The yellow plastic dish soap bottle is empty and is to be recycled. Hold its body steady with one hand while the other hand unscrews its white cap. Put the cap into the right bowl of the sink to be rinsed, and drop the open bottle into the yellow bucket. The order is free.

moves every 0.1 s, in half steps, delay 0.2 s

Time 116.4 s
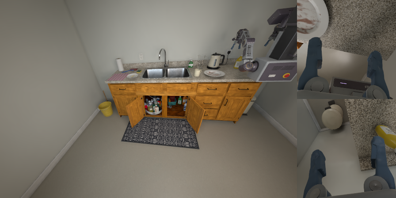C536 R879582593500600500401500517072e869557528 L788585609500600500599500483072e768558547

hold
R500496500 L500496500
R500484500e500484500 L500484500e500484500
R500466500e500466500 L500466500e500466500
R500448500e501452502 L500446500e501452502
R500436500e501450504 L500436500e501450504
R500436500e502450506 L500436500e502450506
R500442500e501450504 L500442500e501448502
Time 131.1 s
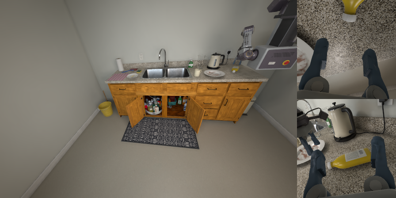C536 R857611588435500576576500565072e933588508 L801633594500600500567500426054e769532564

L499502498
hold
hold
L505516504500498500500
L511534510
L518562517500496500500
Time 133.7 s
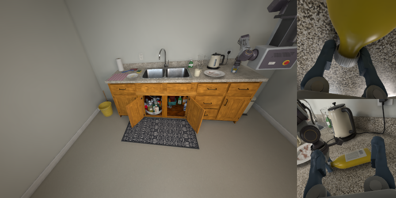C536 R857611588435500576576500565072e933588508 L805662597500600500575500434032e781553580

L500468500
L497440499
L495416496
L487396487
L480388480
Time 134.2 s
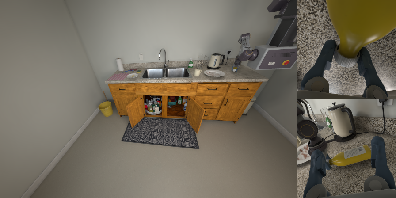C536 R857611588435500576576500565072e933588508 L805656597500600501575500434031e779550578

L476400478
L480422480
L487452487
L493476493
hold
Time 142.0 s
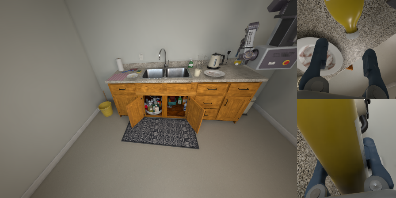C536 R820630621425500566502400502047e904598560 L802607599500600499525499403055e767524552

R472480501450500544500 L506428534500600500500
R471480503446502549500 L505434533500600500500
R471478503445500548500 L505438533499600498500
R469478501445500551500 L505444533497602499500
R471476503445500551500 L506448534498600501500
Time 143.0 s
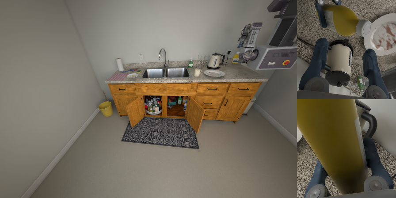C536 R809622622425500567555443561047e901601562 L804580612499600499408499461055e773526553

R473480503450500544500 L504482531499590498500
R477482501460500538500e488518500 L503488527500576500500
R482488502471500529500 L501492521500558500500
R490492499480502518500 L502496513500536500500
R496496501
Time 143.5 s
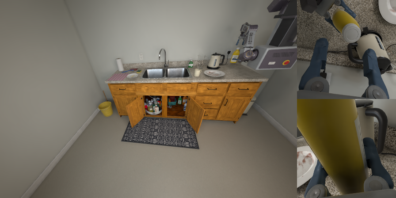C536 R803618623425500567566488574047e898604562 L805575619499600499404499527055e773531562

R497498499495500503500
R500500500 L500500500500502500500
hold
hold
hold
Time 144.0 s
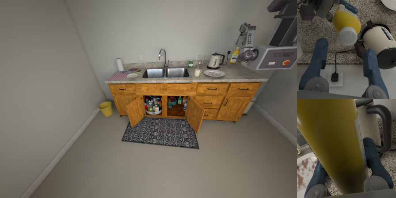C536 R802617623426500567567500574047e897605562 L805574620499600499409499542055e773532564

B499503499
B498508498
B496514496
B494520495
B492526494
B491531492
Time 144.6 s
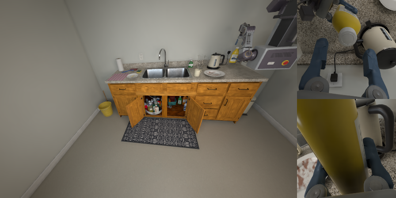C536 R800617623426500567567500574047e894605561 L804574620499600499409499542055e770532564

B490536490
B488541489
B487545488
B486550487
B485554486
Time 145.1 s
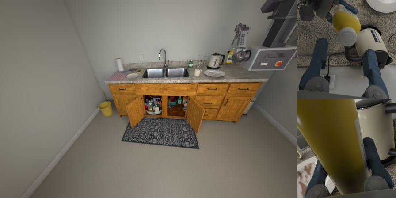C536 R785617621428500570570500572047e878605557 L788574618499600499411499545055e753532563

B483558485
B482561484
B482564483
B482566483
B481568482
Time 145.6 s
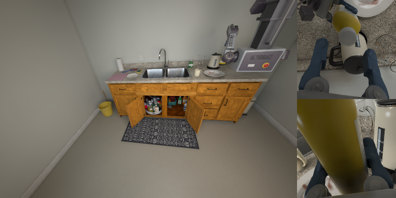C536 R760617619432500573573500568047e850605550 L763574616499600499413499550055e726532564

B480569482
B480571482
B480571482
B480571481
B480571481
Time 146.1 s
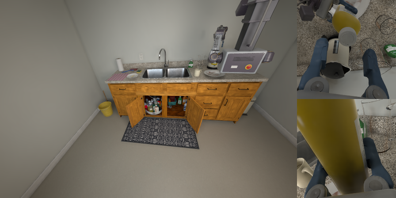C536 R729617619437500578578500563047e814605544 L732574616499600499417499556055e691532566

B480570481
B481569482
B482567483
B482565483
B482562484
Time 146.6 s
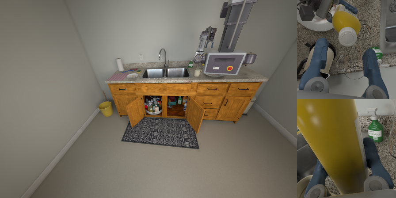C536 R698617621443500582582500557047e777605541 L701574618499600499421499561055e656532571

B483558485
B484555486
B486551486
B487547487
B488542489
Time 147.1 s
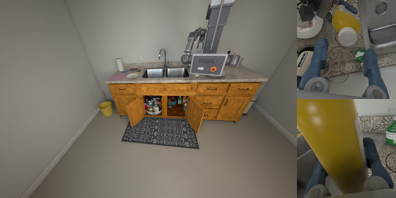C536 R670617625448500585585500552047e745605540 L673574622499600500425499566055e626532577

B489537491
B490532492
B492527493
B494521494
B496516496
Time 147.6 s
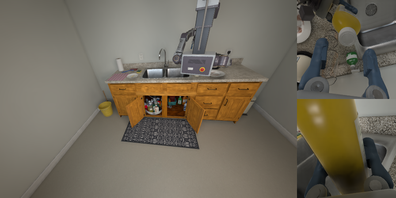C536 R652617628451500587587500549047e723605540 L655574625499600500428499569055e606532582

B497510497
hold
hold
hold
hold
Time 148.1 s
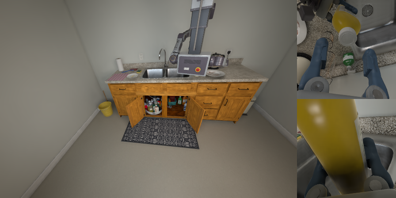C536 R646617630453500588588500547047e716605541 L649574626499600500429499570055e599532584

hold
hold
L499516498
L497532499
L496552498501500497500
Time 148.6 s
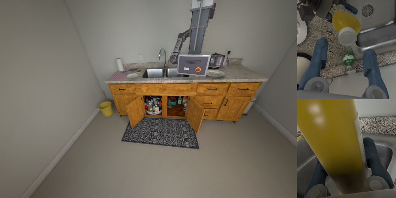C536 R647617630453500588588500547047e716605540 L649574626499600500429499570055e599532584

L497562499
L497558499
L497546499
hold
L500512500
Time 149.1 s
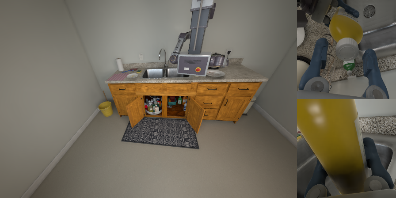C536 R647617630453500588588500547047e716605540 L649585626500600500429500570054e602532581

hold
L500502500500502500460
L500500500500502500460
L500500500500500500460
hold
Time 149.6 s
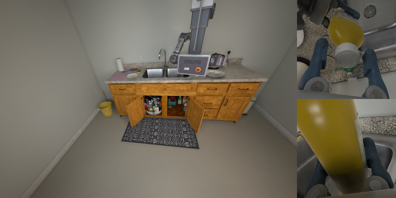C536 R647617630453500588588500547047e716605540 L649587626500600500429500570055e603532580

L500500500500500500460
L500500500500500500460
L500500500500500500466
hold
hold
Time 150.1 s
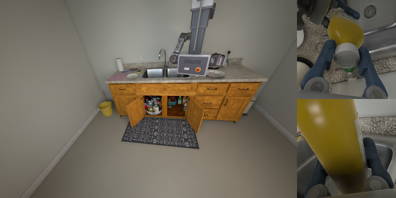C536 R647617630453500588588500547047e716605540 L649587626500600500429500570032e603532580

hold
hold
hold
L500498500500472500500
L500498500500440500500
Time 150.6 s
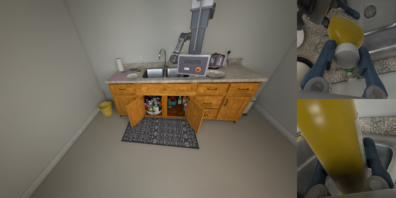C536 R647617630453500588588500547047e716605540 L649587626500600500429500570031e603532580

L500498500500402500500
L500498500500376500500
L500498500501364502500
L500498500501360502500
L500496500501360502500
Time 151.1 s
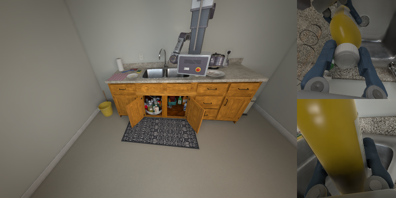C536 R647617630452500588588500548047e716605540 L649587626500600499403500524031e602531580

L500496500502360499500
L500496500502360499500
L500496500500358500500
L500496500500358500500
L501496502501358502500
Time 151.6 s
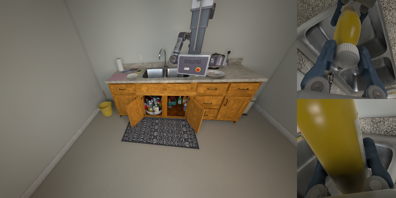C536 R647617630453499588588500547047e716605540 L648587626500600500427500432031e600530579

L501496502501360502500
L501496502501360502500
L500496500503360501500
L500496500503360501500
L500496500503358501500
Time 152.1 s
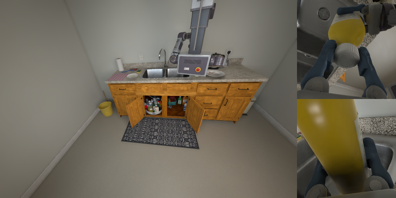C536 R647617630453499588588501547047e716605540 L648587626500600499518499402031e599530580

L501496502502358499500e512512514
L501496502500358500500
L501496502501360502500
L501496502501360502500
L501496502501360502500
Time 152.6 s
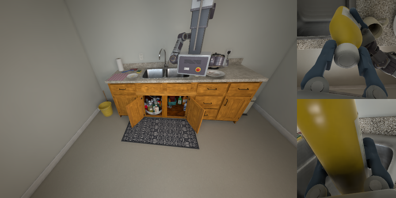C536 R647617630453499588588501547047e716605541 L648587626500600499593499463031e600532583

L500496500503360501500
L500496500501360502500
L500496500501360502500e517510501
L500496500501358502500e511506498
L500494500501358502500e501498494
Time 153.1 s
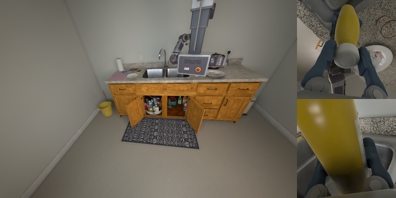C536 R646617630453500588588501547047e716605541 L649586626500600499582500558031e604535585

L500494500501358502500e501498494
L500494500501360502500e501498494
L500494500501358502500e502500496
L500496500500358500500e501500497
L500494500500358500500e502500496
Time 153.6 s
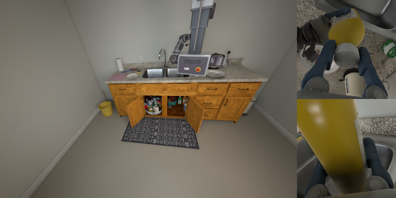C536 R647617630452499588588500548047e716605541 L649586626500600500496500600031e605536585

L500494500500360500500e502500496
L500494500501360502500e507502496
L500494500501358502500
L499498498500366500500e514510500
L500500500500402500500
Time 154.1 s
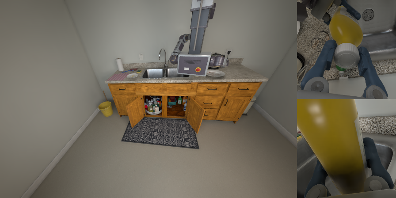C536 R647617630453500588588500547047e716605540 L649585626500600500414500550031e605536584

hold
hold
hold
hold
hold
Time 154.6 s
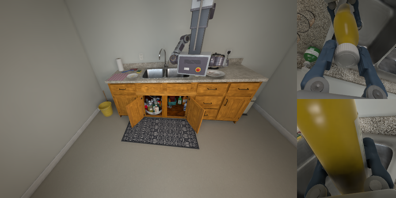C536 R647617630453500588588500547047e716605540 L649585626500600500400500500031e608538584

L500492500
L500482500
L494466502500502500500
L483456507500508500500
L454458518500518500500
R502500499 L428468528500530500500
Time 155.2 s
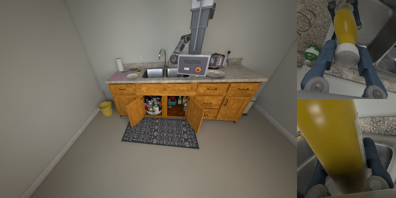C536 R647617630453500588588500547047e716605540 L648582626500600500400500500031e609538583

R509500492 L407486537500538500500
R518500481 L398506541500544500500
R535500465 L408538534500548500500
R548500452 L422566527501550502500
R559500445 L439590516501550502500
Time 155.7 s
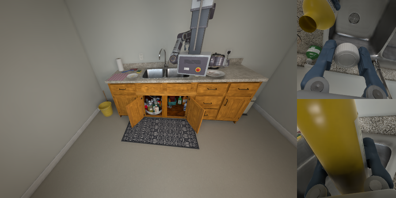C536 R648617628453500588588500547047e717605539 L632578632501600500403501523031e599532583

R563500440 L450606511501550502500
R565500438 L455614508500550500500
R565500436 L458618508502550499500
R565500436 L458618506501550497500
R565498436 L458618506502550499500
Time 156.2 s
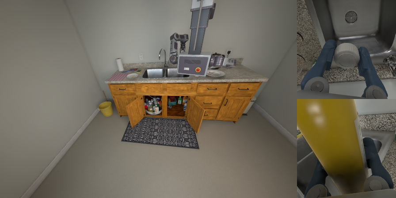C536 R661617616453500588588500547047e726602527 L620597636499600500417500556031e580532593

R567500437500502500500 L457618504500550500500
R567498437 L457618504500550500500
R568500436500504500500 L458618501500550500500
R565500436500504500500 L458620501500550500500
R565500438500506500500 L458620501500550500500
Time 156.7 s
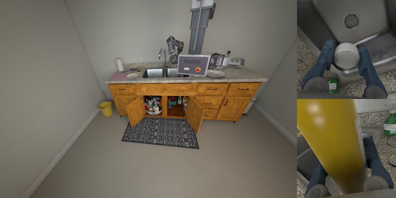C536 R674617603454500589589500546047e733598510 L611622637499600500442500581031e571540602

R560500442 L460620500502550499500
R550498453500504500500 L462620501502550499500
R537498466 L467624500502548499500
R521500481 L477628501500548500500
L484634501500550500500
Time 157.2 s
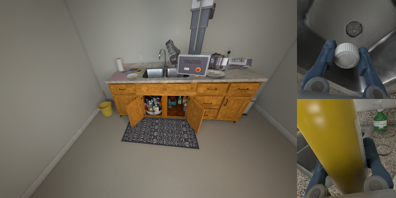C536 R686617591457500590590500543047e734594492 L603647637500600500474500597031e569550610

L491638501500550500500
L493640500502550499500
L494640499502550499500
L496640501502550499500
L496640501502550499500
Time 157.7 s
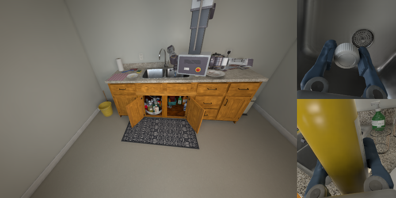C536 R688617590457500590590500543047e734593489 L601675638499600499509501600031e575566617

L496638501501550497500
L497630499502544499500
L497618499502538499500
L500598500502526499500
L503576501
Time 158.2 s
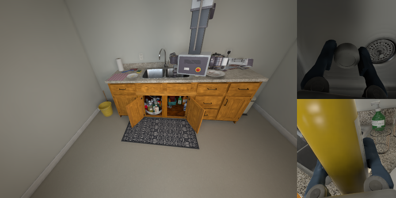C536 R688617590457500590590500543047e734593489 L599703637499600499542501591031e584590619

L503552501
L503534501
hold
L501508502
hold
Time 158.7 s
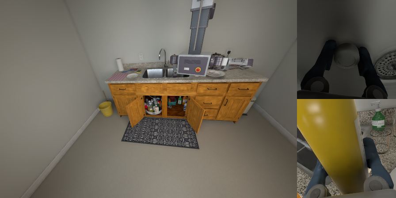C536 R688617590457500590590500543047e734593489 L599717637500600500550500587031e587605615

hold
hold
L500500500500500500519
hold
hold
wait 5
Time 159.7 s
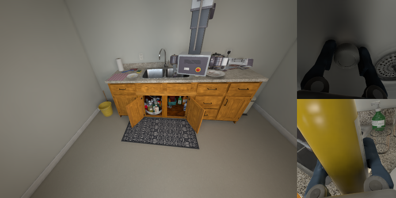C536 R688617590457500590590500543047e734593489 L599717638500600500550500587034e587606615

hold
hold
L500498500
L500488500
L500472500500502500522
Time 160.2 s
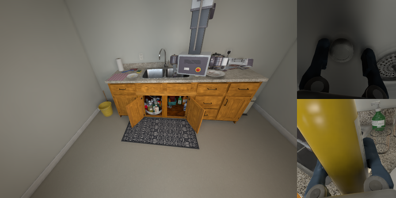C536 R688617590457500590590500543047e734593489 L599717637500600500550500587050e587606615

L499442498500504500500
L499412498500508500500
L498386494500514500500
L496370491500518500500e486364512
Re498506497 L497360488498522501500
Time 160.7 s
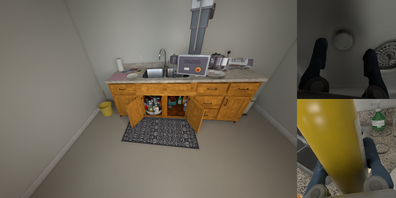C536 R688617590457500590590500543047e734593489 L599707637500600500552499585060e586598617

L497356488498522501500
L496356486498524501500
L494356487498524501500
L494356487498524501500
L494356487498524501500
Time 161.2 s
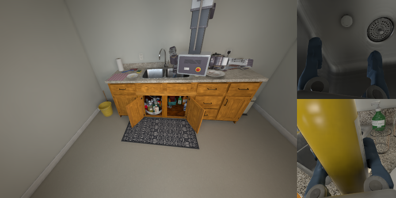C536 R688617590457500590590500543047e734594488 L599678635500600501564499577072e582570618

L496356486498526501500
L496356486498528501500
L497358488498528501500
L496358486498530501500
L493362486498530501500
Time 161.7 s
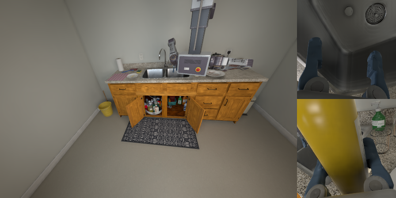C536 R688617590457500590590500543047e733594488 L598649632501600501577499564072e576545607

L493370483498532501500
L493394483498528501500
L496422486498522501500
L496454491
hold
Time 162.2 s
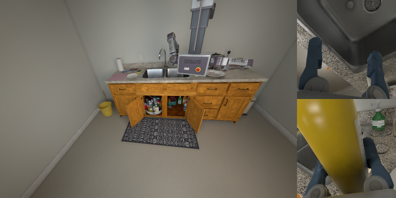C536 R688617590457500590590500543047e734594488 L597623629501600501589499546072e569529590

hold
hold
hold
hold
B500503502
B500508506
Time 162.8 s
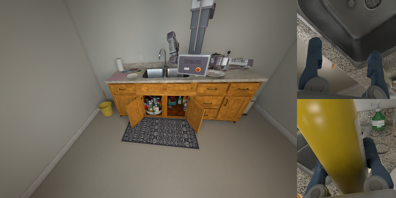C536 R688617590457500590590500543047e734594488 L596619628500600500590500543072e568527586

B499515511
B498522516
B498528521
B498533525
B498539529
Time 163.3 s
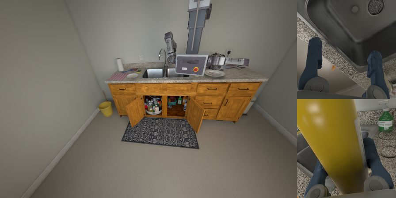C536 R679617595453500589589500547047e729594494 L586619631500600500589500547072e561527587

B497544533
B496549536
B495554540
B495558543
B495561546
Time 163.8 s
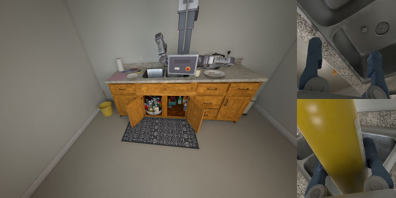C536 R648617612443500582582500557047e711594516 L551619636500600500582500557072e534527589

B494564548
B494567550
R499500498 B493570551
B493572553
B493572554
